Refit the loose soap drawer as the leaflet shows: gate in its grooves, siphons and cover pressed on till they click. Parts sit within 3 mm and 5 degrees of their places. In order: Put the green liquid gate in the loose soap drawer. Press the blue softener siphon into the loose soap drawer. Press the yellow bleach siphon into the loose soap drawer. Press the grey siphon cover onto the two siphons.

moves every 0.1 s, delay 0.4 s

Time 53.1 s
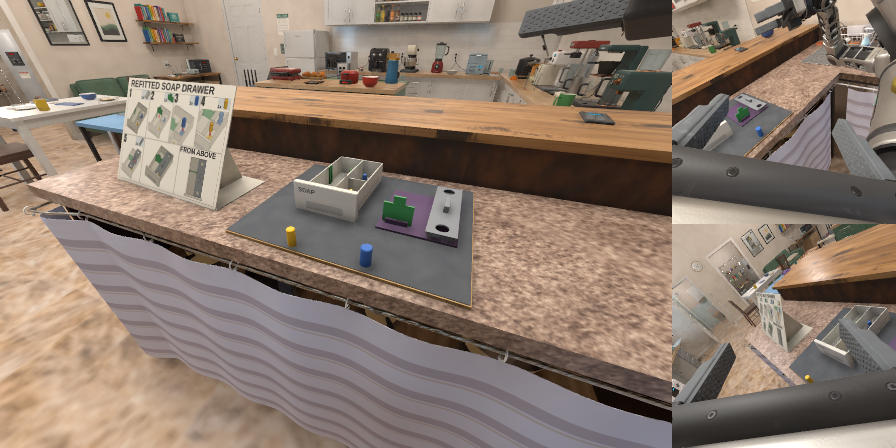C535 R536490321440512579577536553110e611541269 L456501275592518534525541412110e390556282

hold
B501500495
B502500482
B504500465
R502500500 B506500451
L501500501 B508500441
B508499436
B508499437
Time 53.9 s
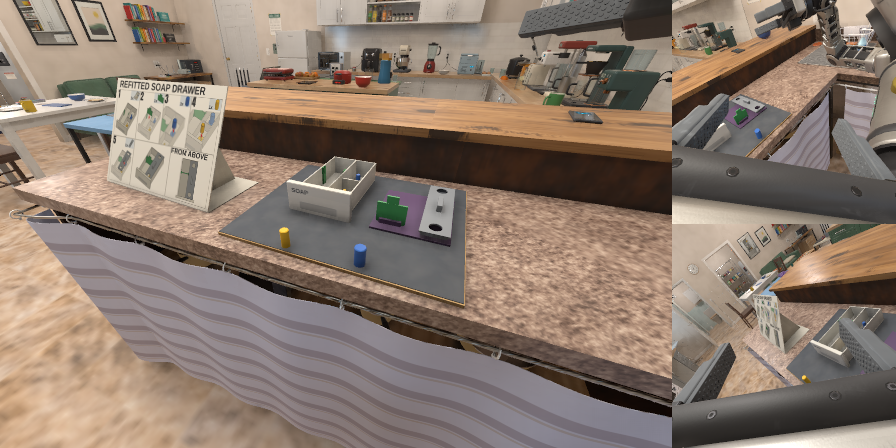C535 R536490321440512579577536553110e610541270 L456501275592518534525541412110e389556281

B507500443
B506500454
B504500469
B502500486
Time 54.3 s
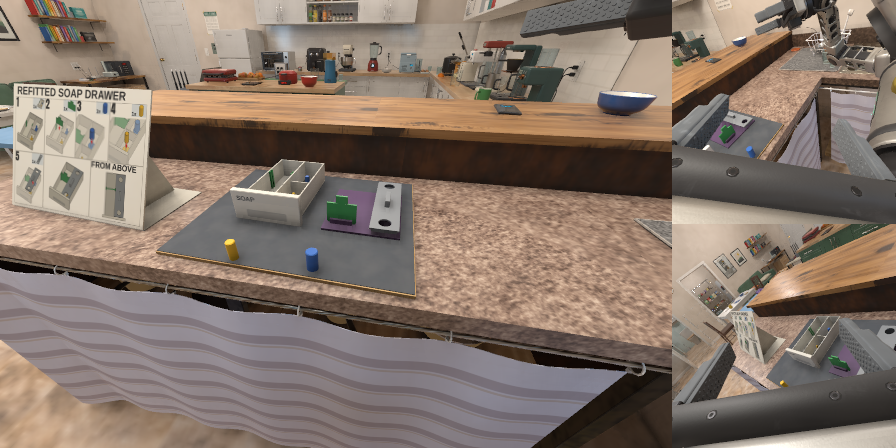C535 R536490321440512579577536553110e609542271 L456501276592518534525541412110e388556279

R498500500 L499500499
hold
hold
hold
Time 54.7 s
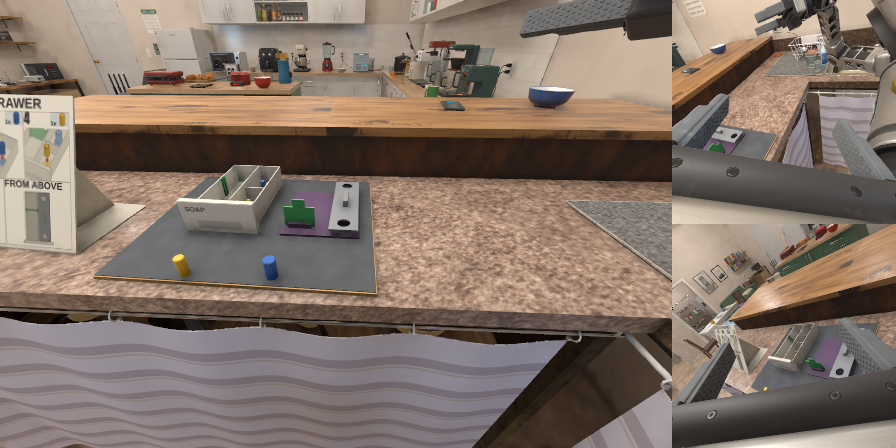C535 R536490321440512579577536553110e610542269 L456500276592518534525541412110e389557282

L501500508499498500500
L502500519498496500493
L503501532496494500500
L504502543494492499493
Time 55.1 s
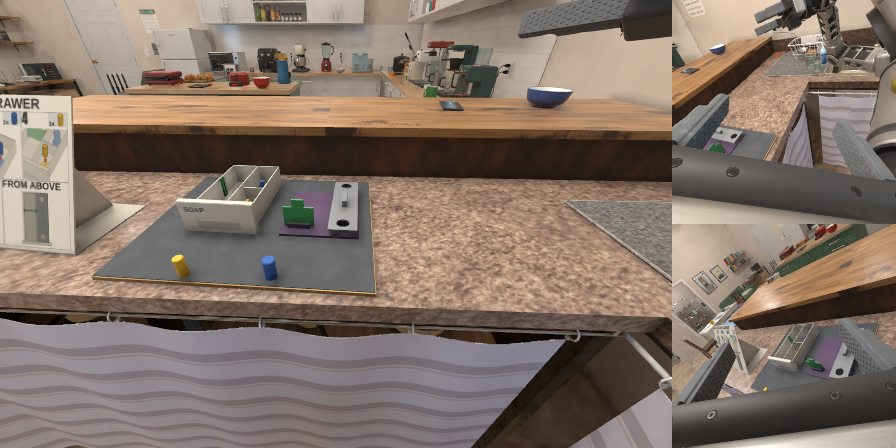C535 R536490321440512579577536553110e610541269 L456501275592518534525541412110e390557282

L506504550493489499500
L507506552493487499494
L508509552492486500500
L509512551491484500495
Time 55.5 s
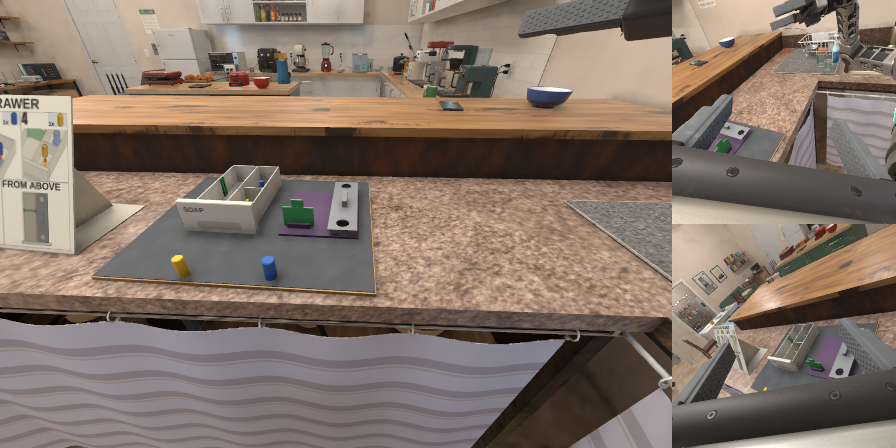C535 R536490321440512579577536553110e610541269 L457501286590519540531537412097e390558282

L510515548491483500500
L512517544492484500495
L511517539492484500500e488474492
L510517536492485499496e498479505
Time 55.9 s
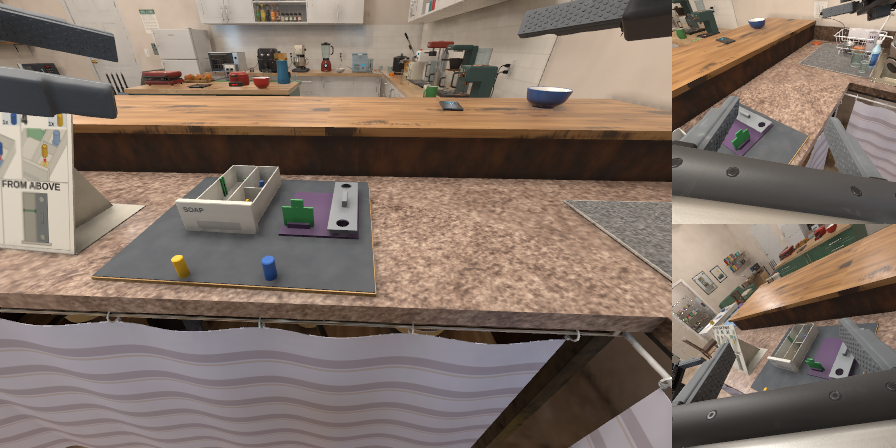C535 R536490321440512579577536553110e611541269 L461504309581525554548526416086e388557279

L510519534492485499500e509491520
L512521534492484500496e519499532
L513522532492483500500
L513522530491483500496
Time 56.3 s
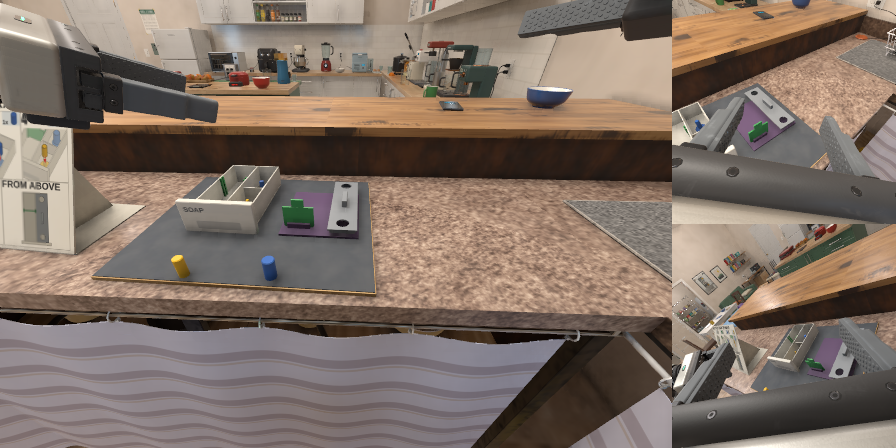C535 R536490321440512579577536553110e611541269 L465512328566533568567516427077e383548275

L513523529491483500500
L513524527492483501497
L514525525492483501500
L514526523492483500497
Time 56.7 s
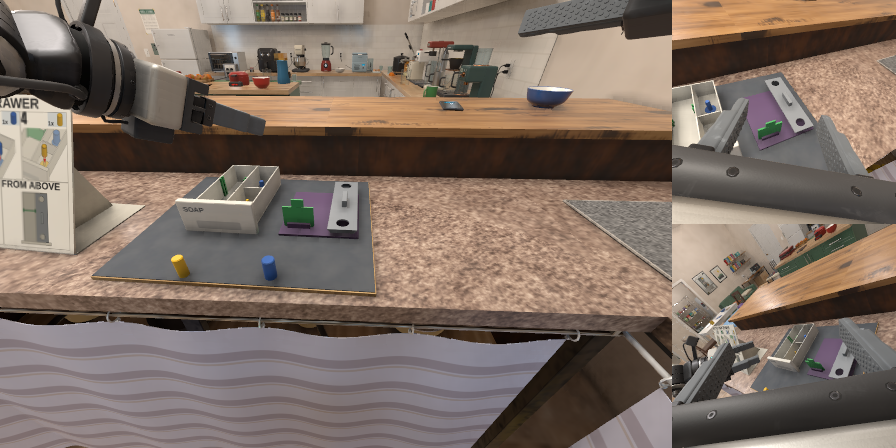C535 R536490321440512579577536553110e610541269 L471521342548542577582508444069e390546287

L513526522492483500500
L513526521492484500500
L512527520493487500500e523499512
L509527517494490501500e512494507
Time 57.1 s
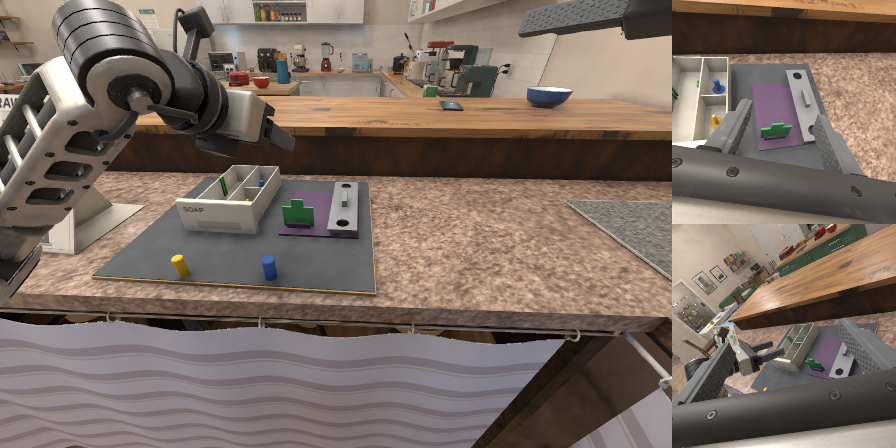C535 R536490321440512579577536553110e610541269 L477532354527553580594503466063e404548300

L505526514497493500500e506497503
L503526511499497500497e500506499
L501521508
L500514505
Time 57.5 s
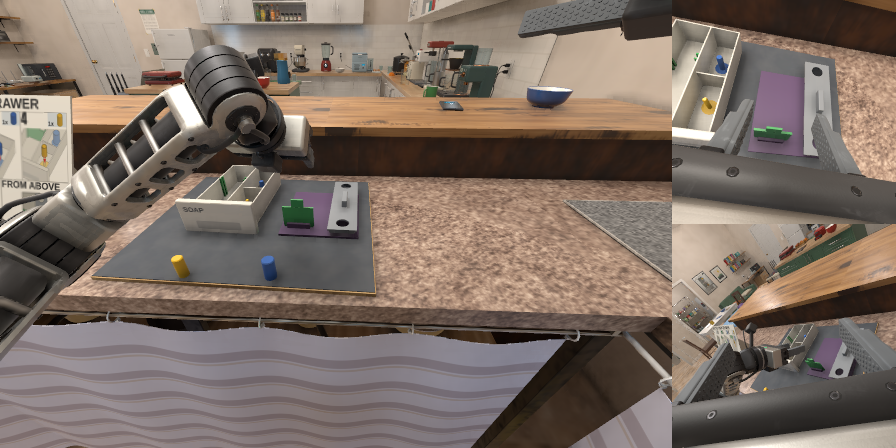C535 R536490321440512579577536553110e610541269 L482545364509563577599500488063e416549307

L500507502
hold
hold
L500504500500500500495
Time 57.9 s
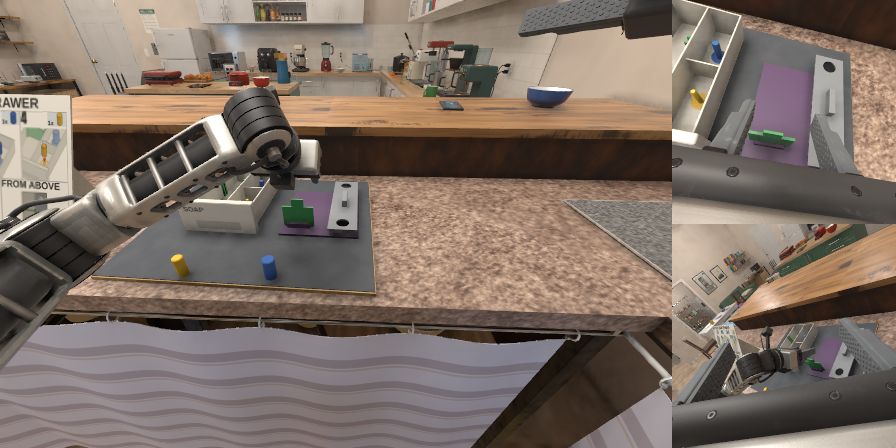C535 R536490321440512579577536553110e611541269 L483554368506564576600500492060e418550308

L499509499500499499484
L498514498
L497517498
L498518499
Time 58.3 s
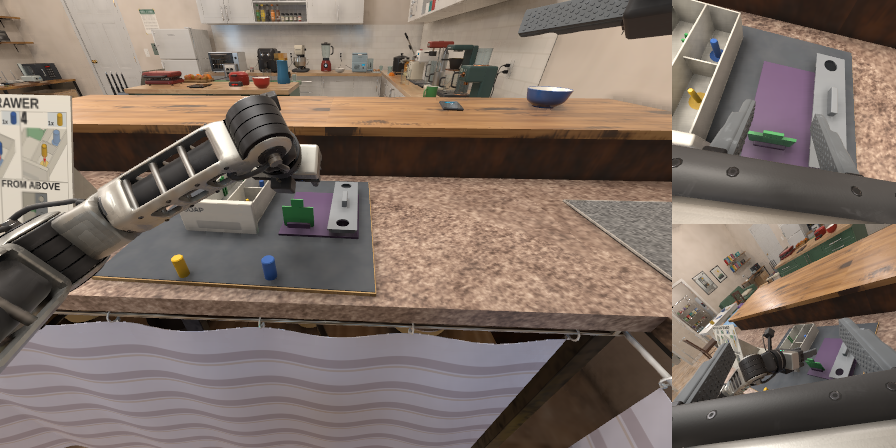C535 R536490321440512579577536553110e610541269 L483556368506564577600500492059e417551307

L499515500
L499511499
L500507500500500500497
hold
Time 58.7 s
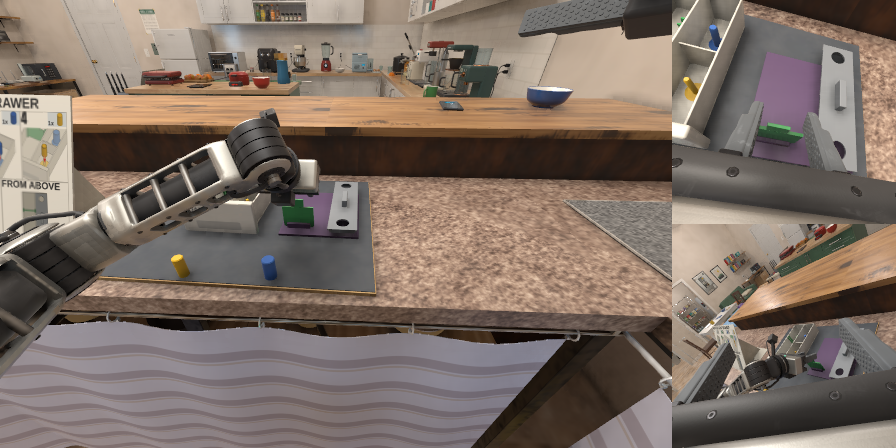C535 R536490321440512579577536553110e610541269 L482562368506564577600499493044e416554306

L500501500
L500500500500500500460
hold
L500500500
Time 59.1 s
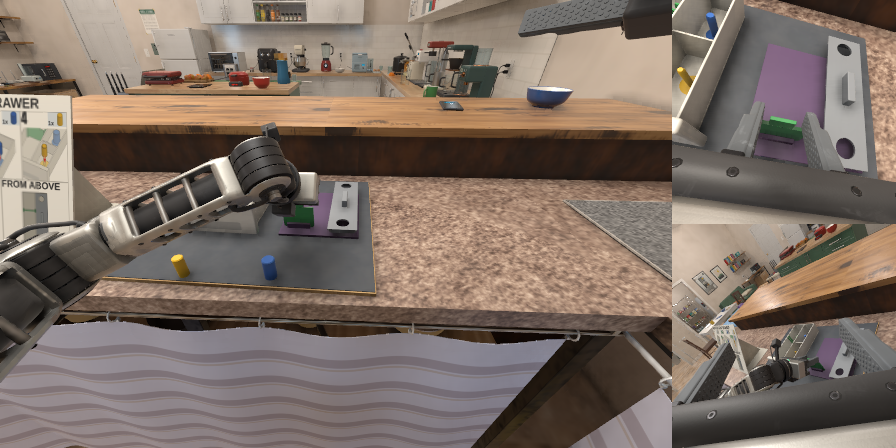C535 R536490321440512579577536553110e610541269 L482567368506564577600500493041e414556304

hold
L500499500
L500496500
L500491500
L500484500
L500478500
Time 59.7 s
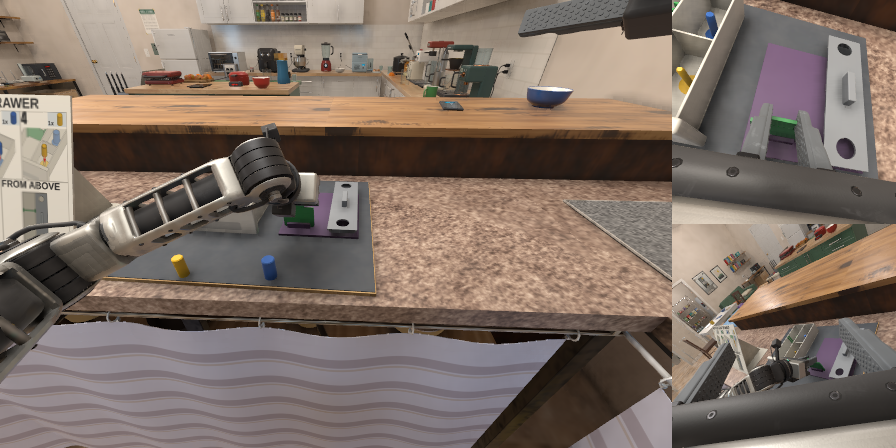C535 R536490321440512579577536553110e610541269 L482567368506564577600500493025e414556304

L500478500
L500483500
L500491500
hold
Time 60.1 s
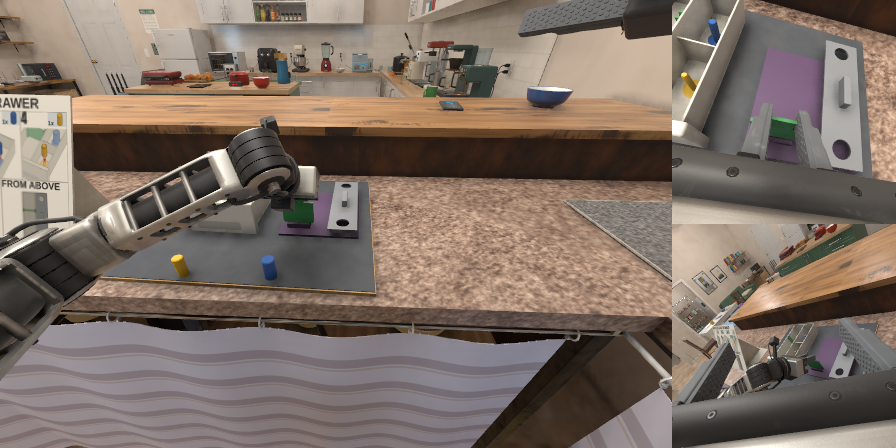C535 R536490321440512579577536553110e610541269 L482563368506564577600500493025e415555305

hold
hold
L494497504
L487494510
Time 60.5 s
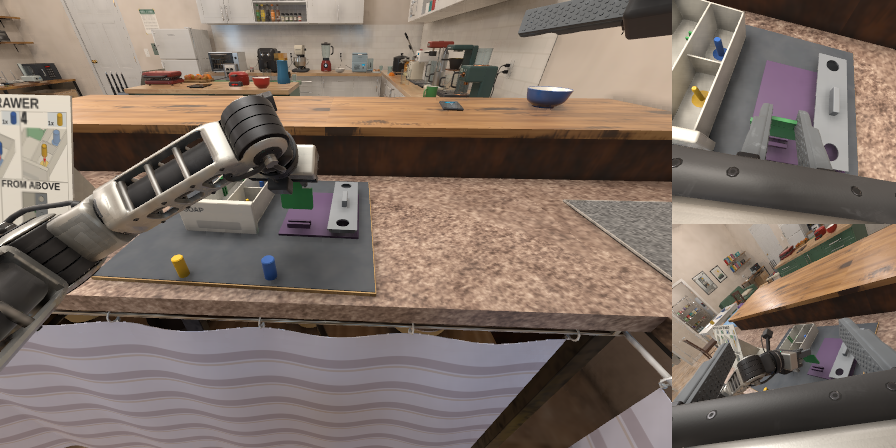C535 R536490321440512579577536553110e610541269 L482555368506564577600500493025e416551307

L478490518
L470488525
L463491529500501500500
L460495531
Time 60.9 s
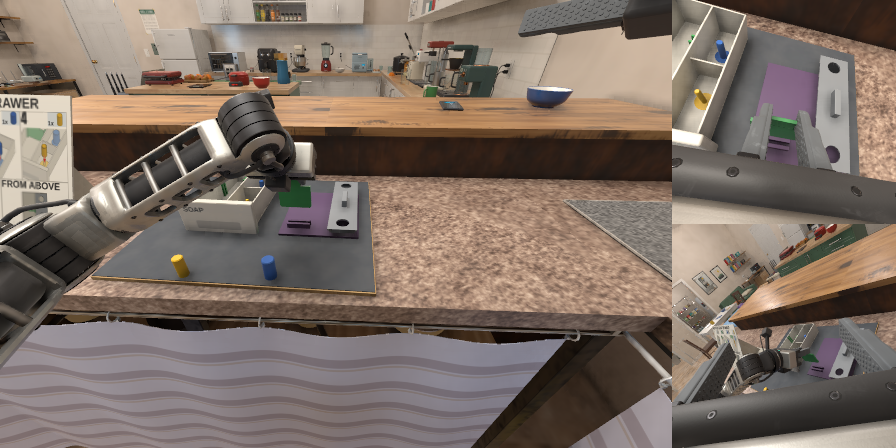C535 R536490321440512579577536553110e610541269 L480554369505564577600500493025e416551307

L459498531
L459499532
L460500532
L461500531501501500500
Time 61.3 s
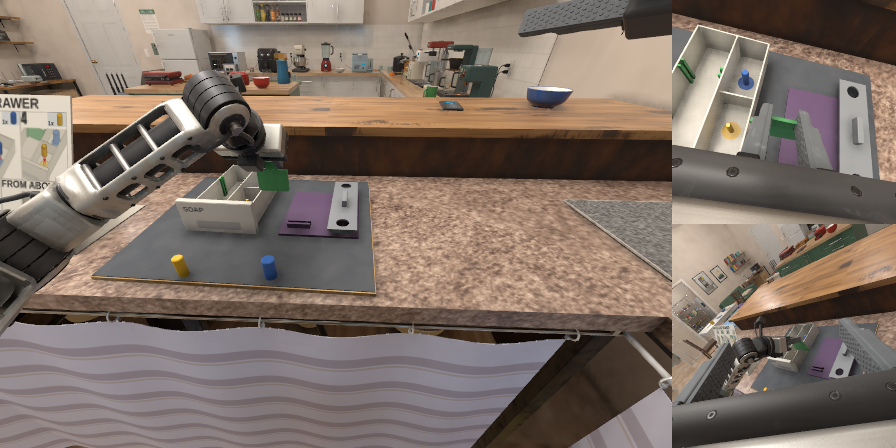C535 R536490321440512579577536553110e610541269 L466550380506564576600500492025e410548304

L466502527
L472504522
L481505514
L490504508
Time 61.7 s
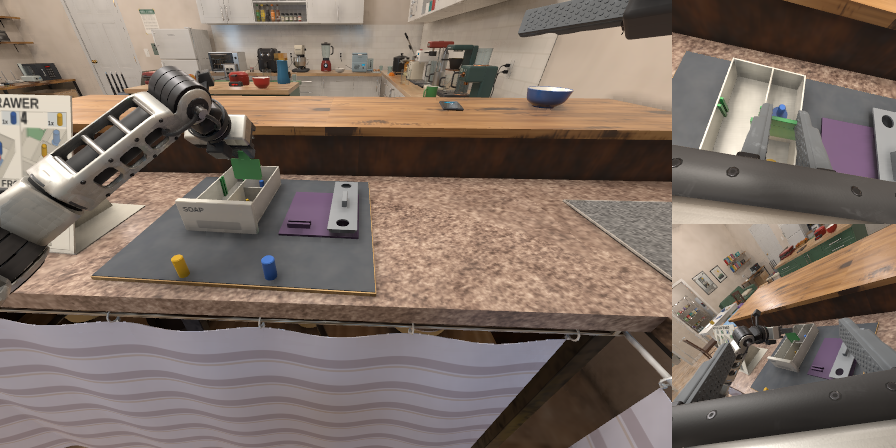C535 R536490321440512579577536553110e610541269 L448550395506565576600500492025e405547301

L495503504
hold
hold
hold
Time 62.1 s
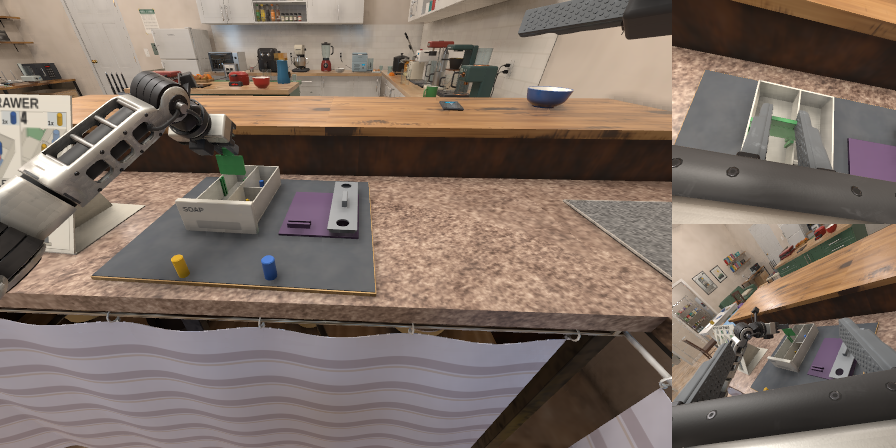C535 R536490321440512579577536553110e610541269 L437552403507564577600500491025e405546301

L501501499
L501502499
L500505500500500501500
L500507500
L501509500
L501512499
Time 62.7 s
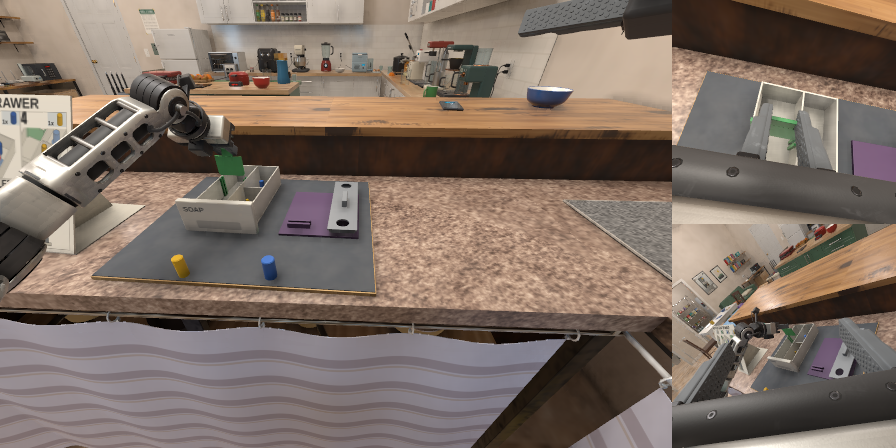C535 R536490321440512579577536553110e610541269 L436553404507564577600500491025e405546301

L500516500
L500518500
L500517500
L500516500
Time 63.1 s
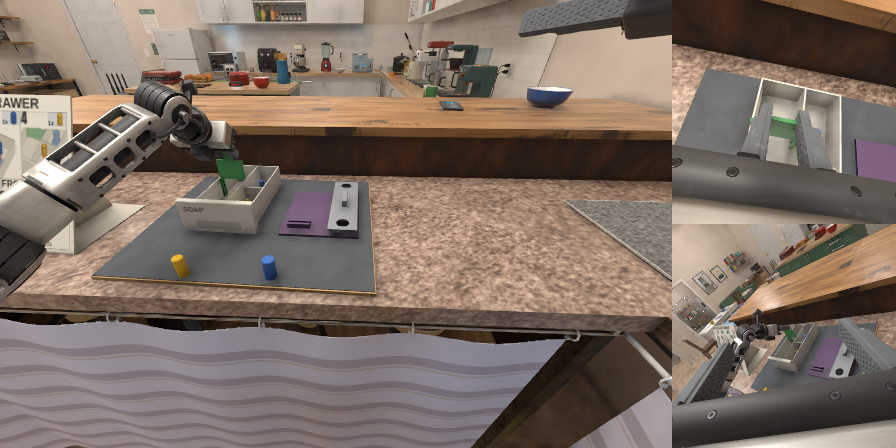C535 R536490321440512579577536553110e610541269 L437555403506564577600501491025e405547301

L500514500
L500510501
L500506501
L500503500
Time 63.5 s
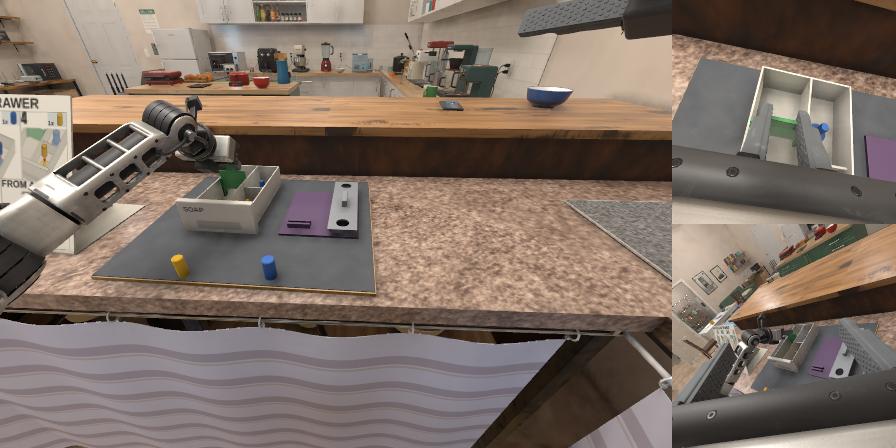C535 R536490321440512579577536553110e610541269 L437563403506564577600501491025e404550299

hold
hold
L500501500499499500510
L501499500
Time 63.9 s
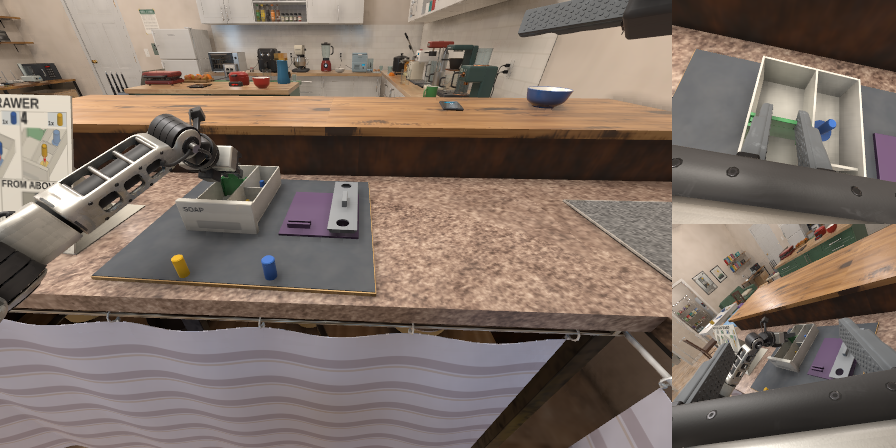C535 R536490321440512579577536553110e610541269 L437567404507564577600500491025e404552299

L501495500
L500491499
L501486496500501500500
L502482492500503501500
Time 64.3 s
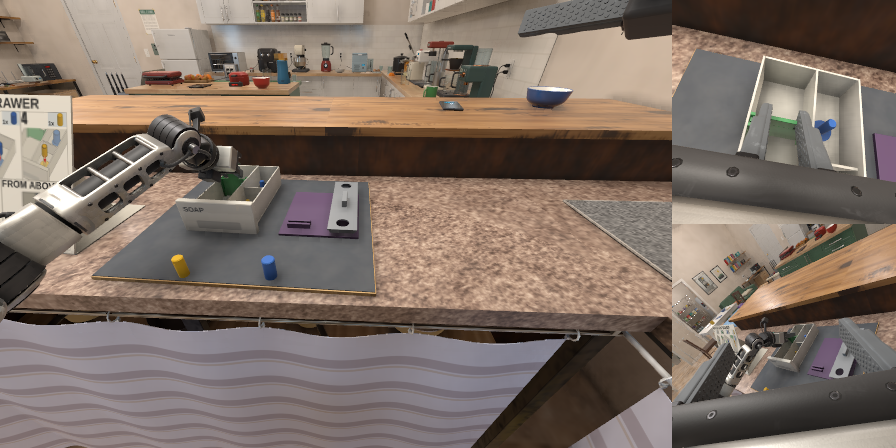C535 R536490321440512579577536553110e610541269 L437567404506564577600500492035e404552299

L507483484499506501500
L511487476498510501500
L515494468498514501500
L518500463498516501503
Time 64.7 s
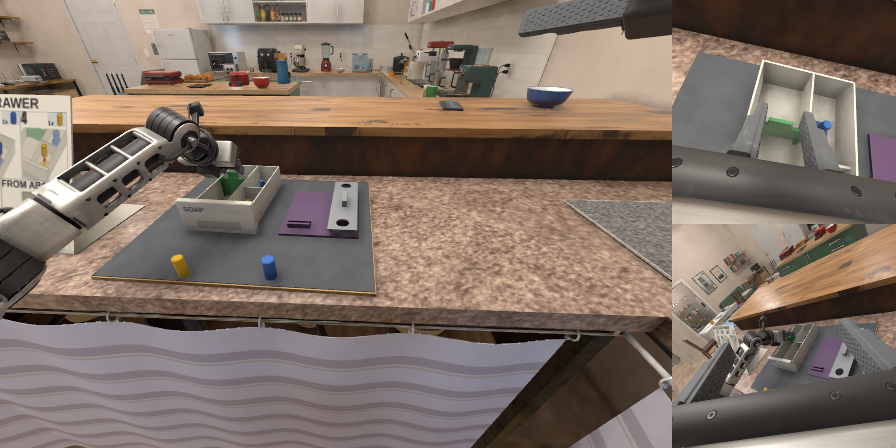C535 R536490321440512579577536553110e610541269 L437564403506564576600500492035e403551299

L519503462498517501500
L519503463497518502500
L519503463497518502500e485493484
L519504462497518501505
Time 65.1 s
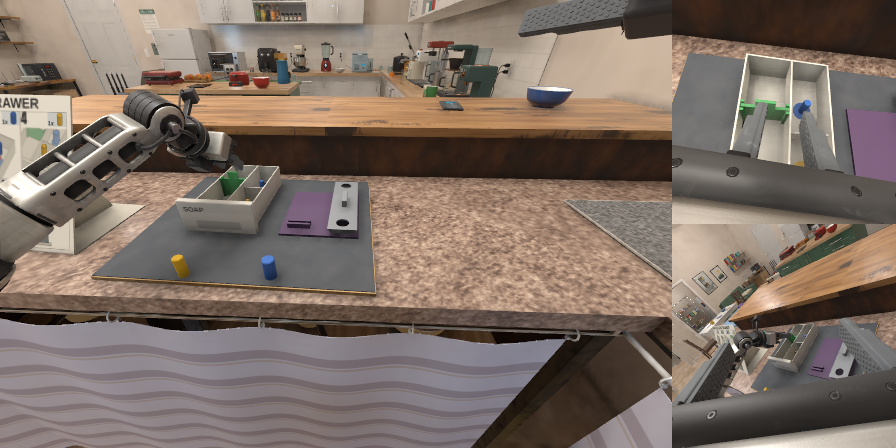C535 R536490321440512579577536553110e610541269 L442558393516566574597502477035e398549295

L519504462497518501500
L519503462497518501500
L518504462497518501500
L518504462498518502504
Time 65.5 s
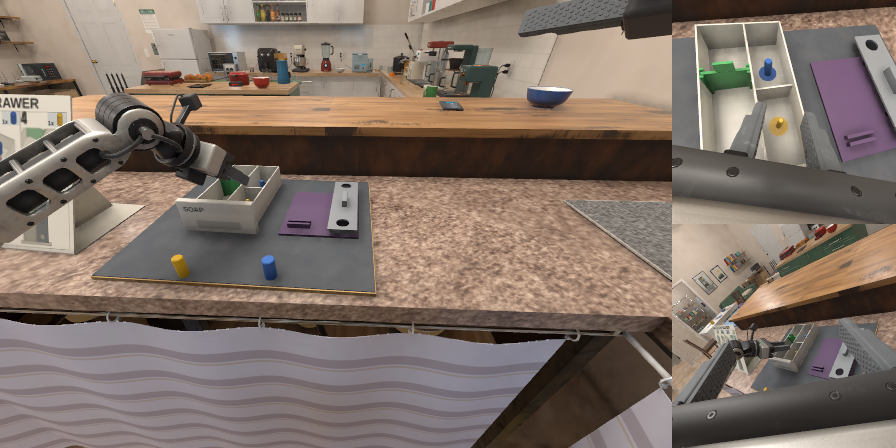C535 R536490321440512579577536553110e610541269 L450559376533569565588503453038e390547287

L518503462498518502500
L518503461497518501500
L517504462497517501500
L516505464497516501503
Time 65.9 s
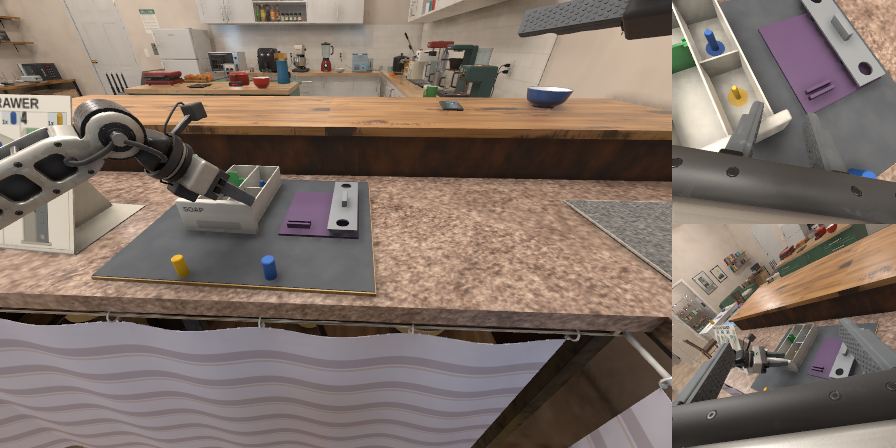C535 R536490321440512579577536553110e610541269 L458561359547572551572503431043e386545281

L514506468498512501500
L511507474499508501500
L508506482499505500500
L505505489
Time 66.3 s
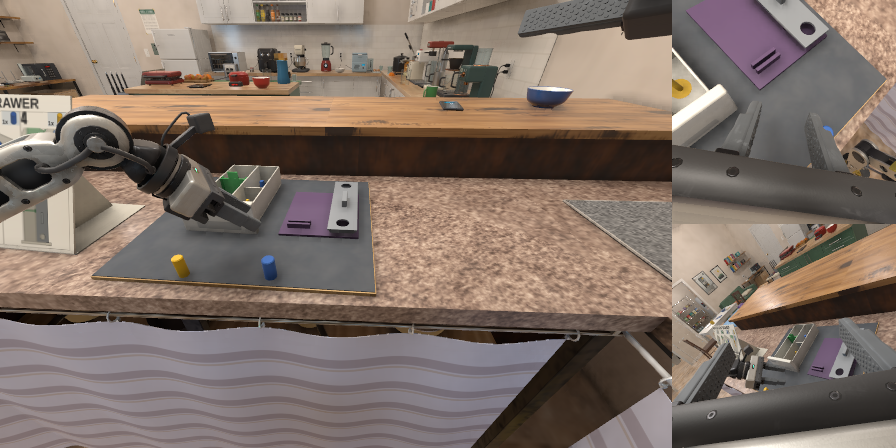C535 R536490321440512579577536553110e610541269 L466562342557574535551502414047e383543277

L502503495
hold
hold
L503505502500500500493
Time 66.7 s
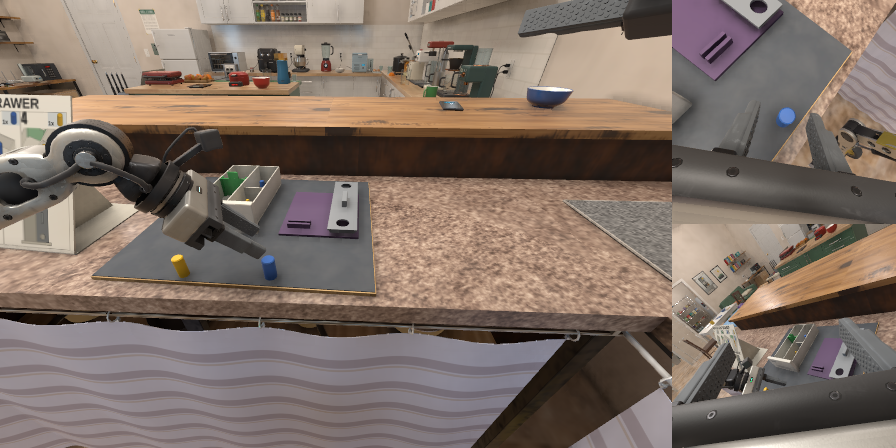C535 R536490321440512579577536553110e610541269 L471565330560576526539501408050e382542275

L507511504500500500487
L508515504
L506517503
L503514502
